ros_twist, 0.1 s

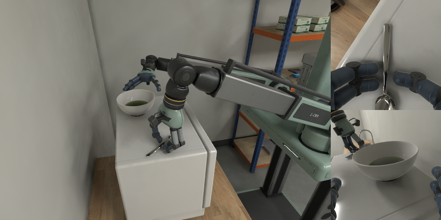R 769 -95 55, 30 93 -19, 94 -32 -8, 126, tips 0 -75 146, 12 74 147, -12 74 147. L 740 230 4, 23 -4 -97, 52 -84 15, 17, tips 0 17 129, 12 -17 130, -12 -16 130. Camera 815 717 420, -15 -85 -51, -98 19 -3

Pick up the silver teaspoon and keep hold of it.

right_twist: {linear: {x: 0.000, y: 0.000, z: 0.000}, angular: {x: 0.00, y: 0.00, z: 0.00}}
right_gripper: {position: 0.126}
right_thumb: {thumb_x: 0.000, thumb_y: 0.000, thumb_z: 0.000}
right_index: {index_x: 0.000, index_y: 0.000, index_z: 0.000}
right_middle: {middle_x: 0.000, middle_y: 0.000, middle_z: 0.000}
left_twist: {linear: {x: -0.005, y: 0.003, z: -0.007}, angular: {x: 0.00, y: 0.00, z: 0.00}}
left_gripper: {position: 0.017}
left_thumb: {thumb_x: 0.000, thumb_y: 0.000, thumb_z: 0.000}
left_index: {index_x: 0.000, index_y: 0.000, index_z: 0.000}
left_middle: {middle_x: 0.000, middle_y: -0.010, middle_z: 0.011}
